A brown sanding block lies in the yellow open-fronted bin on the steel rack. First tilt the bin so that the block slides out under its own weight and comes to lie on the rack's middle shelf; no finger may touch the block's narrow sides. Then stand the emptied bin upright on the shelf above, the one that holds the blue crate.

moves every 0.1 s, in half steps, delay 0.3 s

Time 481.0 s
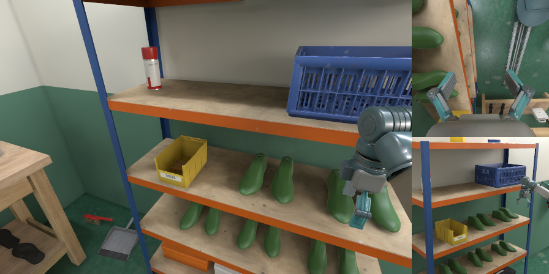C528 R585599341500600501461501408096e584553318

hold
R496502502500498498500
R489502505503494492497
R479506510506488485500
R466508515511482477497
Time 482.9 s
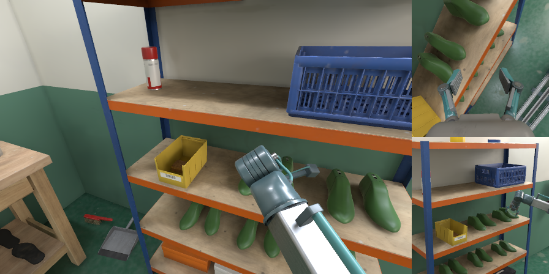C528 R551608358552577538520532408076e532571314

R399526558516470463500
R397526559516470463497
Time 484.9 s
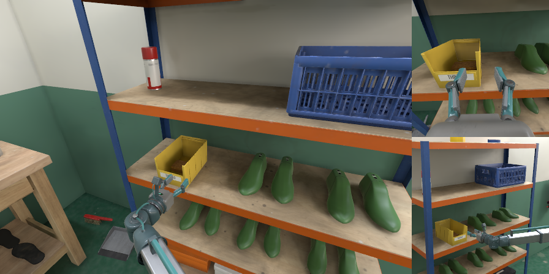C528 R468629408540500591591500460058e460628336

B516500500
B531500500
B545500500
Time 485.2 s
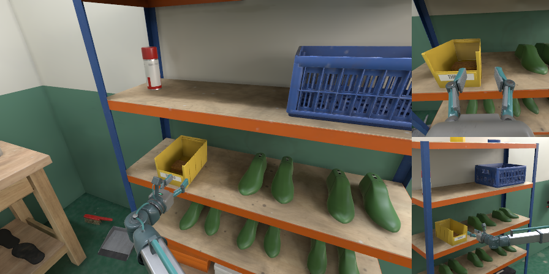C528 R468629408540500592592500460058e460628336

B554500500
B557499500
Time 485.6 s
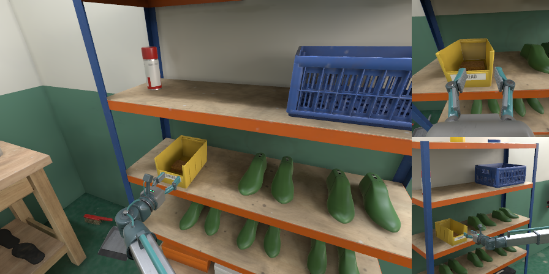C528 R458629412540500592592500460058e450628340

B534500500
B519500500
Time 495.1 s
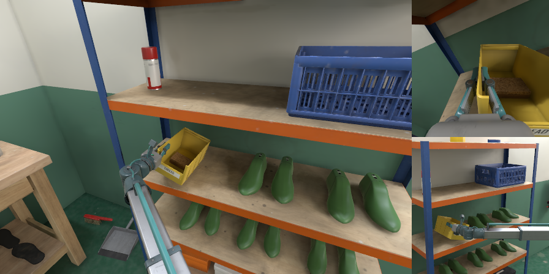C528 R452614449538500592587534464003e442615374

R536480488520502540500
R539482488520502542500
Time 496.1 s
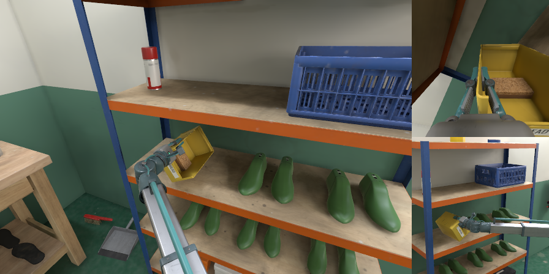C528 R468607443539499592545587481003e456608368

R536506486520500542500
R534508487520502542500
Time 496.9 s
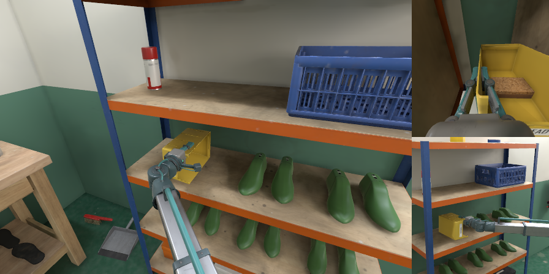C528 R480609439540500592495600502003e467610364

R418518535519500544500
R412520537518500542500
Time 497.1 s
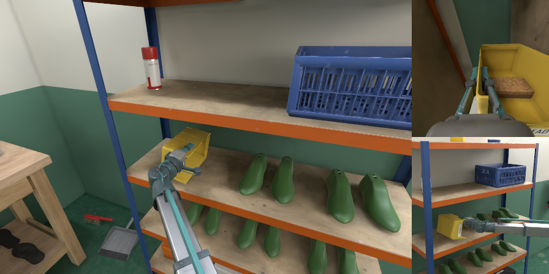C528 R479611439540500592482598508003e467612364

R416518535518500538500
R435514527515500530500
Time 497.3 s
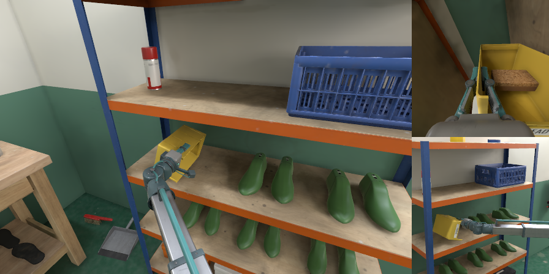C528 R473613442540500592469594514003e463613366

R452508519512498521500
R475504509
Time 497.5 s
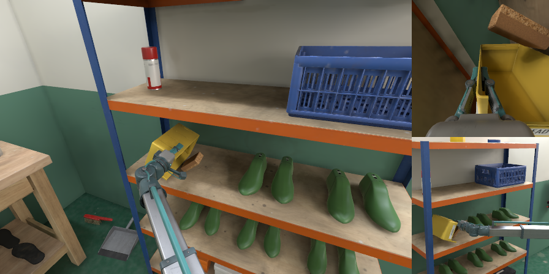C528 R465614445540500592458589518003e455614370

R490500503503500506500
hold
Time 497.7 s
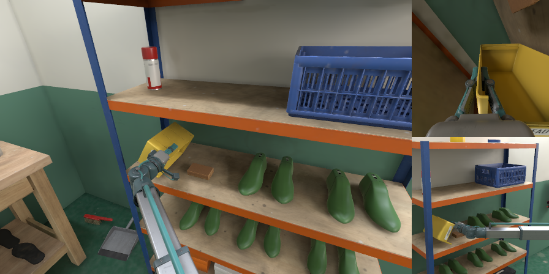C528 R459616448540500592451584522003e449616373

R500498500502500502500
hold
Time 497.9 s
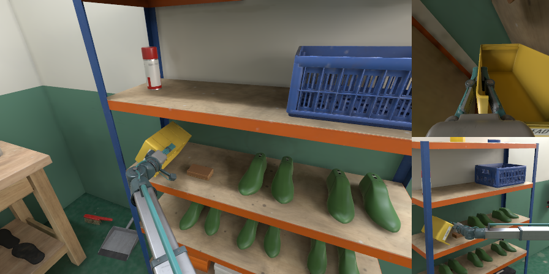C528 R457616449540500592448582523003e447617374

hold
R495490487502500498500
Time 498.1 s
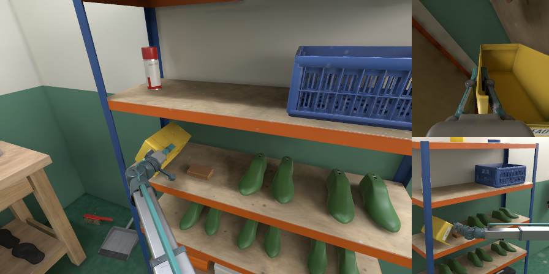C528 R457616449540500592448582522003e446617374

R487480474501500494500
R473464453496500485500
R461452435491500475500
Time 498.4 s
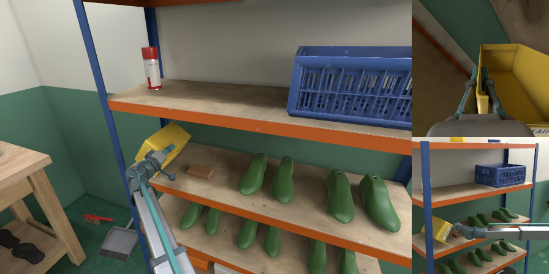C528 R457616449540500592448582522003e446617374

R450444422488500464500
R445442416486500460500
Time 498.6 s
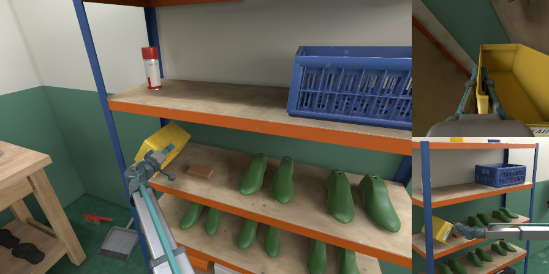C528 R456615447540500592449583522003e446616373

R441442413484500458500
R441444413484500458500
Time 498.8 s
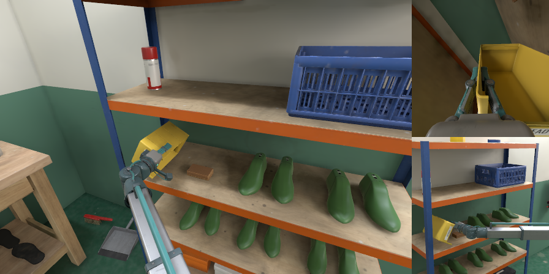C528 R453612442540500592455587519003e443612368

R439448413483500456500
R439450415485500456500
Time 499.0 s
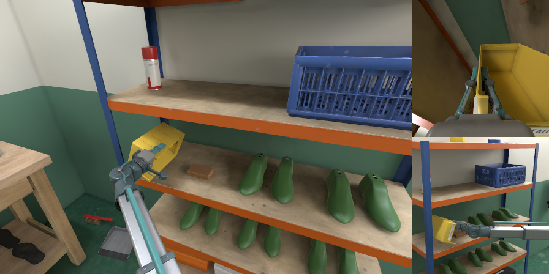C528 R448607435540500592466593515003e439608361

R441450415485500456500
R441452415485500456500
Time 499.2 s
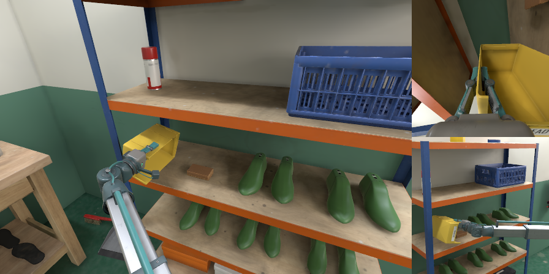C528 R443602427540500592478597509003e435604354

R442452417483500456500
R444452420483500456500
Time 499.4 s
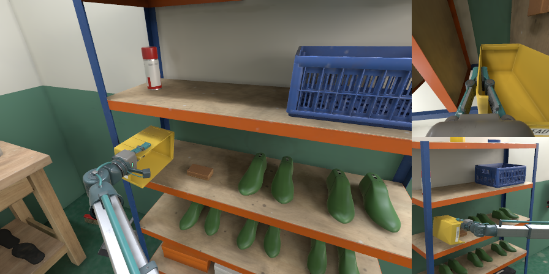C528 R438598420540500592492600503003e430600348

R448452422483500456500
R454452427485500456500
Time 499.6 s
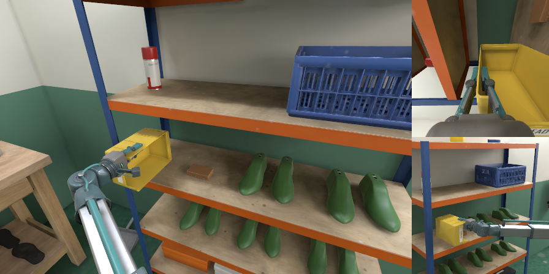C528 R432593411540500592509600496003e423595338

R457450429485500456500
R461448435485498456500
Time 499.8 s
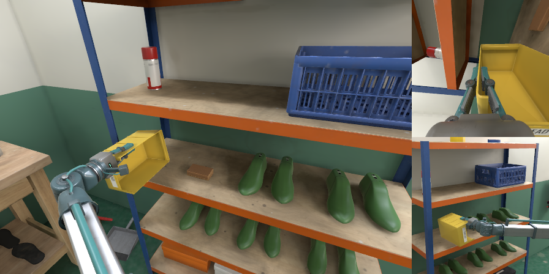C528 R428590405540500592519598491003e421593335

R466444440483500456500
R474442445483500456500
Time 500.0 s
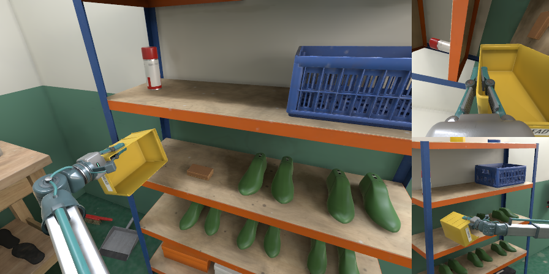C528 R423585397540500592535592485003e416588326

R481438452483500456500
R488434459483500456500
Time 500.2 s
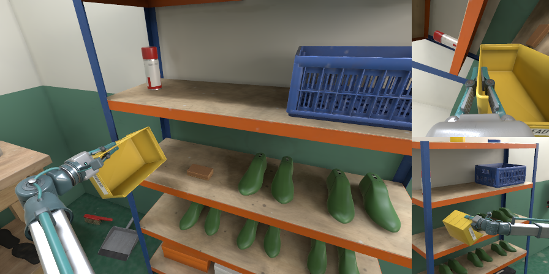C528 R420582393540500592544588481003e415586323

R498426466483500456500
R505420472485500456500
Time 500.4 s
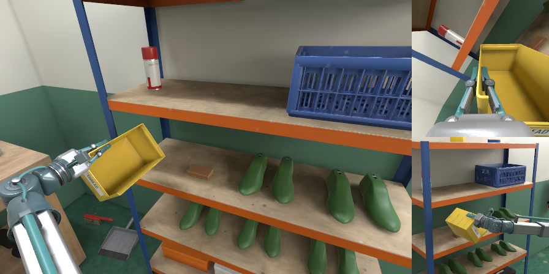C528 R417577388540500592555580476003e412582319

R514404479486498460500
R522390486486498462500
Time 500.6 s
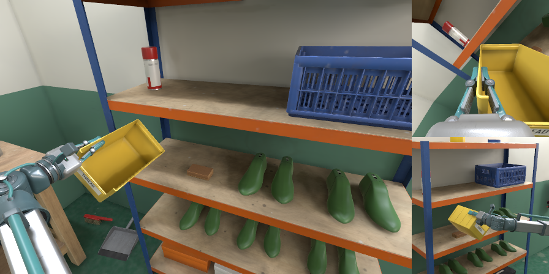C528 R416571384540500592565570471003e411577316

R529378495486500464500
R534372504488500464500
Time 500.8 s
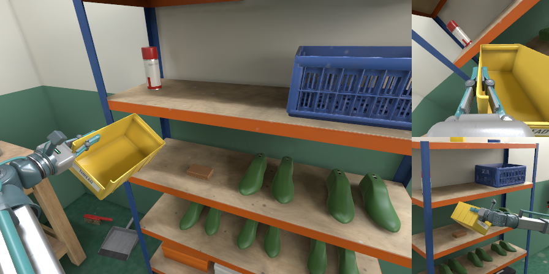C528 R416565382540500592574559467003e411571313

R539374516486500462500
R543384531484500460500
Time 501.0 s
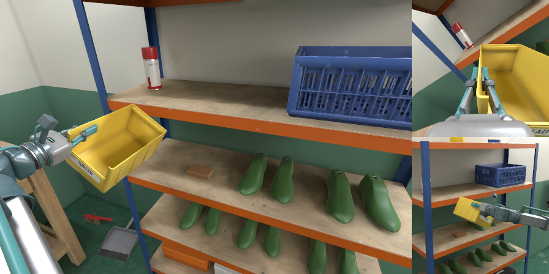C528 R418556380540500592580549465003e413563312

R545404549485500456500
R547426565485500456500
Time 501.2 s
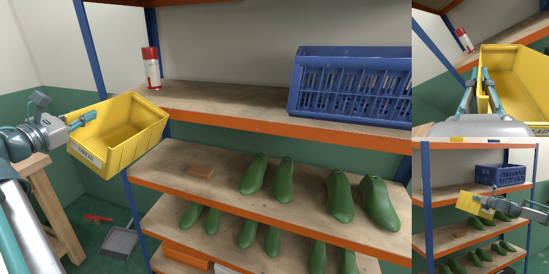C528 R421542380540500592586536463003e417549313

R552446582486500462500
R556460595489500471500
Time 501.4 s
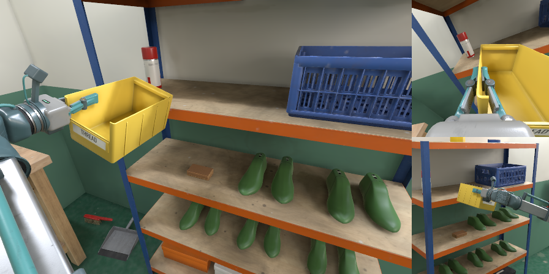C528 R424534382540501592588527462003e418544314

R561472607492500481500
R562482615497500488500
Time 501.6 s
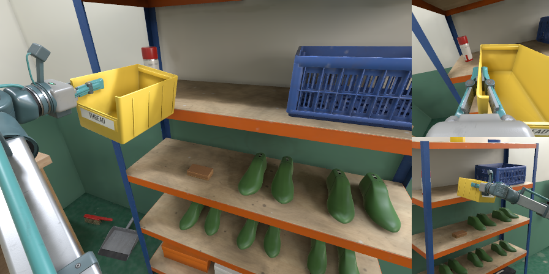C528 R428527387540500592591513461003e421538319

R563490621
R563500623
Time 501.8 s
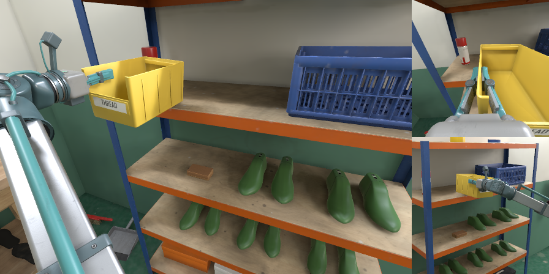C528 R433524395540500592592503460003e425535326

R561508625500500498500
R559516625
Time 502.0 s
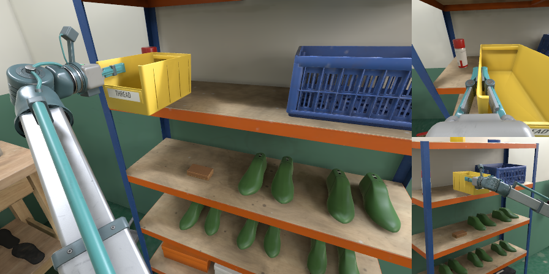C528 R438522405540500592592499460003e430533336

R556524621
R552530614
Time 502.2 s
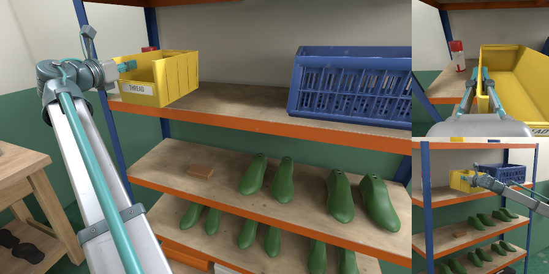C528 R444522416540499592592498460003e434533345

R546536599
R537542582
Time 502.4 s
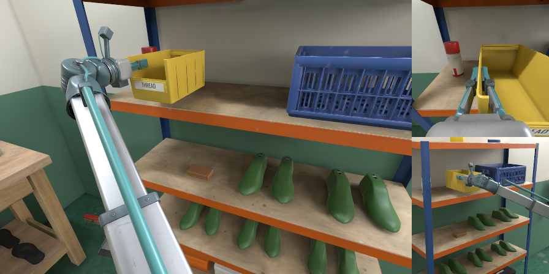C528 R449523427540500592592498460003e439534356

R526540557
R516536534
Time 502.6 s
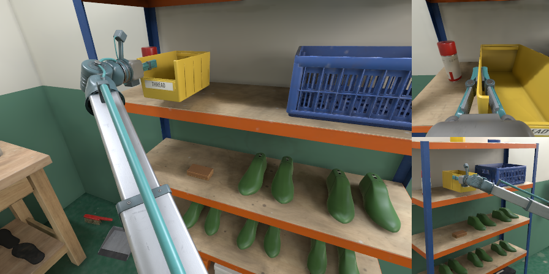C528 R455526440540500592592498460003e444537370

R508526517
R503516506
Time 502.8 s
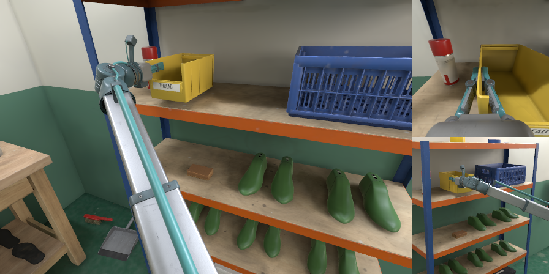C528 R457529446540500592592498460003e446539373

hold
hold
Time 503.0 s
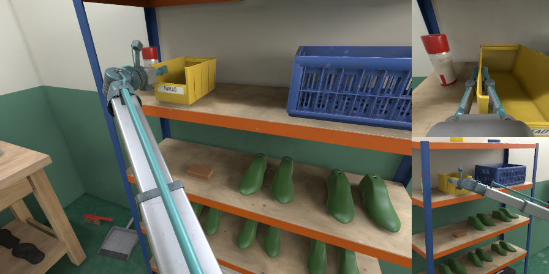C528 R459533449540500592592498460003e447542376

hold
R500500500502500500500
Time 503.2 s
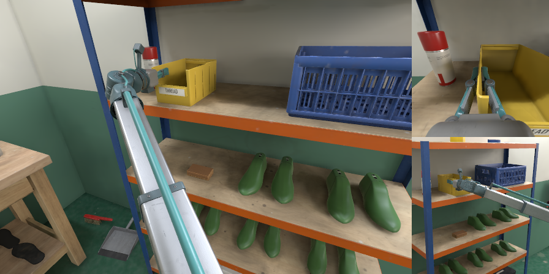C528 R459534450540499592592498460003e447543377

hold
hold
hold
R500500500500500500529
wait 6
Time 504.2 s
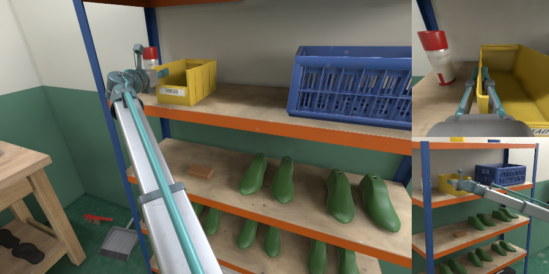C528 R459534450540499592592498460003e447544377

hold
hold
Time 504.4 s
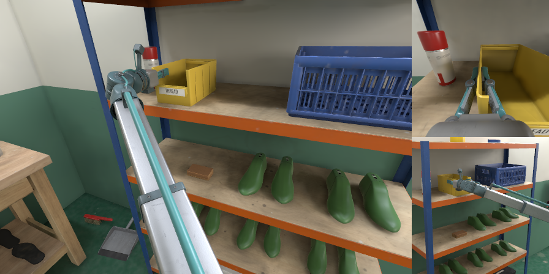C528 R459534450540499592592498460006e447544377

hold
R498500496498500500540
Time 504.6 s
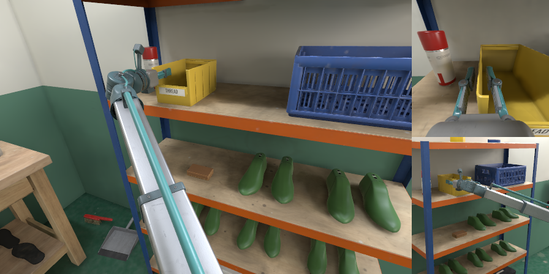C528 R459534450540499592592498460030e447544377

R494502483498500500540
R486504462498500498540
R473504435498500498540
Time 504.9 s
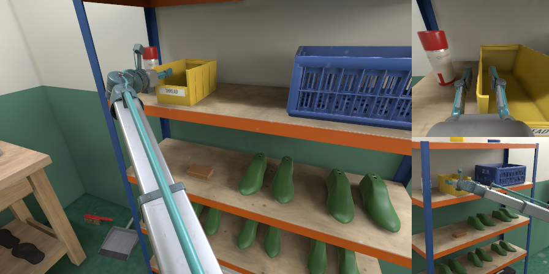C528 R459534450540499592592498460035e447544377

R463502412500500500540
R455500395500500500540
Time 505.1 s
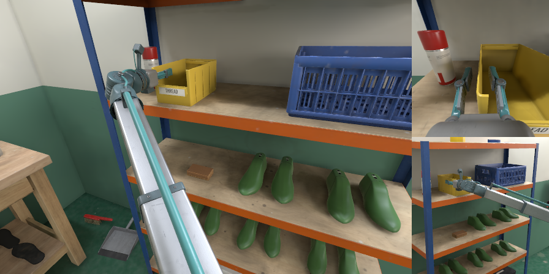C528 R459535449540500592592497460035e447544376

R454498388500500500529
R453500390
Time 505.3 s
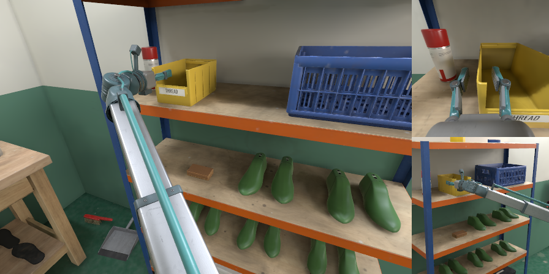C528 R457535445540500592592497460054e446544372

R458500403
R468502426
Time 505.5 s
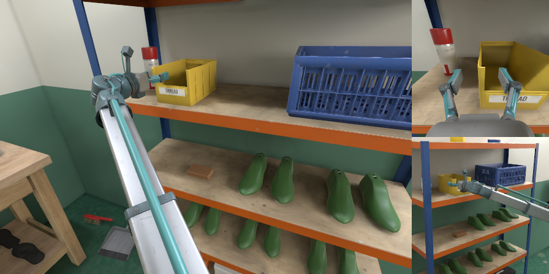C528 R453535436540500592592497460081e443544364

R479500451
R488500477
